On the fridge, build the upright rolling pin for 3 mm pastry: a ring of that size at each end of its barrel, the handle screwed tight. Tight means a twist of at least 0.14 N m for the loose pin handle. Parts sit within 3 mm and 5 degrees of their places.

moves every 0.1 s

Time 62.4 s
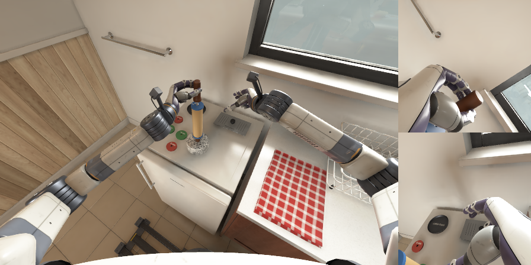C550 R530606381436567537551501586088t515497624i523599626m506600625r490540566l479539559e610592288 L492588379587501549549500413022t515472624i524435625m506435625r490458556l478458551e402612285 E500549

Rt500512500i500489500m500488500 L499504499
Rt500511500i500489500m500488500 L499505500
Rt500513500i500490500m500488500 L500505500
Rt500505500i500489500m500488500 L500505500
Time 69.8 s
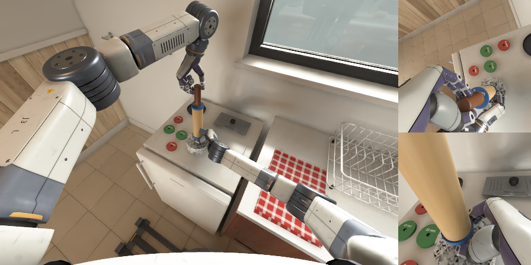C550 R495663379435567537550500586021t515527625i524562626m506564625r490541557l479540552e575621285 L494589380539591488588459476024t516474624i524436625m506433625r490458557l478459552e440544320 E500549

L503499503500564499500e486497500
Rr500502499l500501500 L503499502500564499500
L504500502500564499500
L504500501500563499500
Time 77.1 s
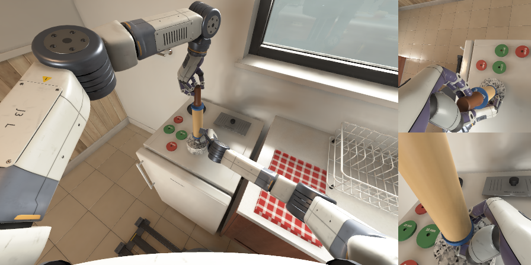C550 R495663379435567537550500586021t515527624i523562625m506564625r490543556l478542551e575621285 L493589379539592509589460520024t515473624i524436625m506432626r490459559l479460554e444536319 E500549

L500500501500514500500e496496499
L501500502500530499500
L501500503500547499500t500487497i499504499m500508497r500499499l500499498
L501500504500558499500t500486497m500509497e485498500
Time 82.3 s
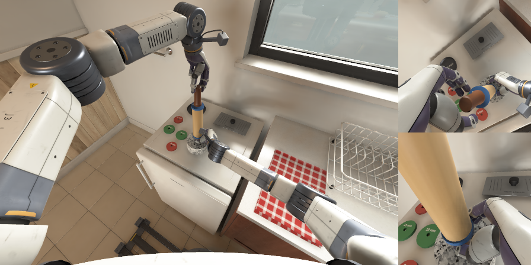C550 R495663379435567537550500586021t514527624i524562625m506564625r490543556l478542551e575621285 L494589380483591462464459416040t515481624i524426625m506426626r490460566l479460559e435541319 E500549

L497500501500437500500
L497500500500437500500
L497500500500437500500e505490498
L497500499500437500500
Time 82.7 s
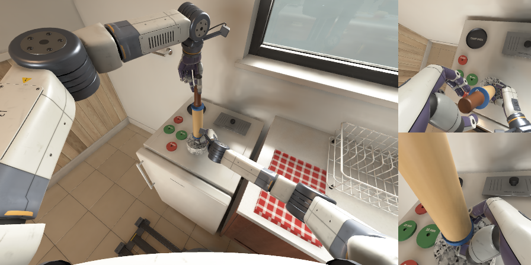C550 R495663379435567537550500586021t514527624i524562625m506564625r490543556l478542551e575621285 L494589380518591463540459418040t515481624i524426625m506426626r490460566l479460560e435537319 E500549

L497499498500437501500
L498500497500437501500e514498500
L499500497500437501500
L499500497500439500500e516499500
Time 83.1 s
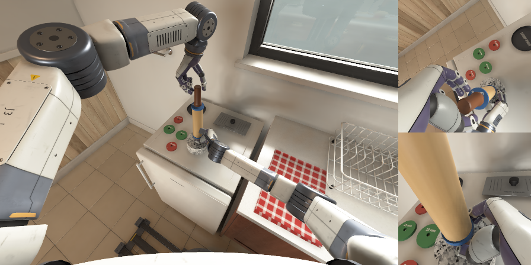C550 R495663379435567537550500586021t514527624i524562625m506564625r490543556l478542551e575621285 L493589380539591490588460477040t515481624i524426625m506426626r490460566l479460560e439535319 E500549

Rt501516496i498492497 L500500497500448500500
L500500497500459500500
L501500498500476500500
hold
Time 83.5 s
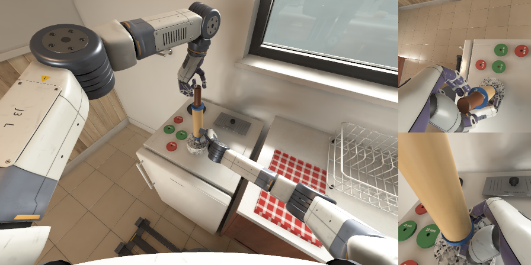C550 R495663379435567537550500586021t514527624i523562625m506564625r490543556l478542551e575621285 L494589380540591509589459520040t515481624i524426625m506426626r490460566l479460560e443536319 E500549

hold
hold
Lt500488500i500511500m500512500
L501500500m500513500
Lt500488500i500512500m500512499
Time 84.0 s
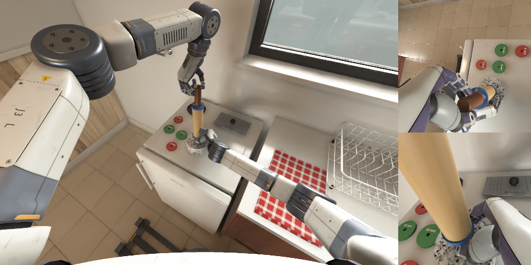C550 R495663379436567537550500586021t514527624i523562625m506564625r490543556l478542551e575621285 L494589380540591509589459521026t515475625i524434625m507433626r490460566l479460560e443536319 E500549

Lt500501500i499505500m500501499
Lt500495499i499500500m500505498
Lt501488497i499502499m499507497r500500498l500500498
Lt501484496i499504498m499508497r500500497
Ll501500497
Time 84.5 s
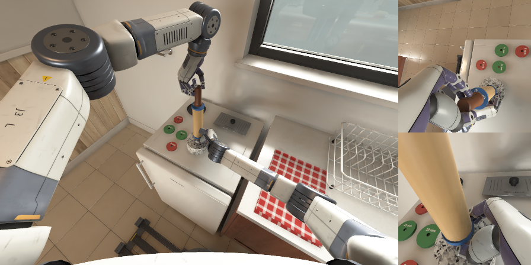C550 R495663379435567537550500586021t514527624i523562625m506564625r490543556l478542551e575621285 L494589380539591509589460520024t515474625i524437625m506433626r490460564l479460558e444536319 E500549

Lm500509497r500500497
Lt501489497i500502499m500508497r500500497l501500498
Ll500500498
Lr500500497l500500498
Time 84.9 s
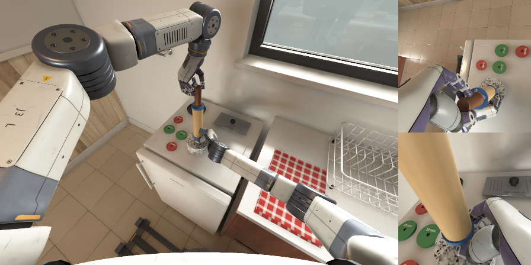C550 R495663379435567537550500586021t514527624i523562625m506564625r490543556l478542551e575621285 L494589380539592509589460520024t515474624i524437625m506433626r490460561l479460555e444536319 E500549

Ll500500498
hold
L501500500500505500500m500508498r500499497l500499498
L501500501500514500500
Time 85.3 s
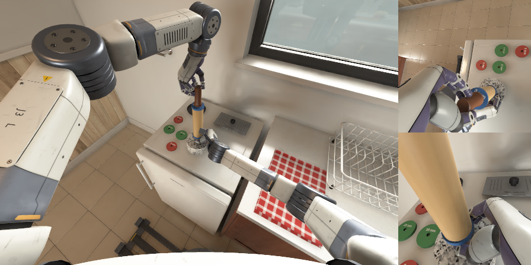C550 R495663379435567537550500586021t514527624i523562625m506564625r490543556l478542551e575621285 L494589379539592508590460519024t515474624i524437625m506433626r490460559l479460553e444536319 E500549

L501500502500530499500
L500501504499546499500t499488497i499503499r499499499l500499499e487497499
L500501504500558499500t499487497i499504499m500509497l500499499e484496500
L502501504500563499500t498485496i499505499r499499499e485498500
